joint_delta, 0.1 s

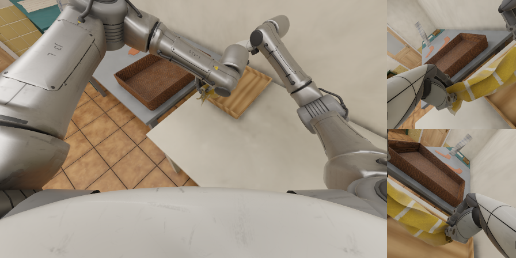R joints 48 37 -28 87 57 -75 -8, 763 -218 152, 4 -4 -100, 72 69 0, 0, tips 16 37 134, 24 50 134, 6 51 135, -11 51 131. L joints 97 19 -99 103 70 -95 148, 595 -61 150, 0 0 -100, -74 -67 0, 0, tips 18 -49 132, 26 -65 135, 6 -65 135, -11 -60 131. Torso joints 739. Base. Head 0 60. Camera 123 -2 620, 49 0 -87, 0 -100 0

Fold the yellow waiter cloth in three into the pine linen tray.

R501499500495500503497500t502519494i498490495m500494497r500500500 L500499499496498501498500t501487494i498511496m500504498r500500500 B500500500 E500500
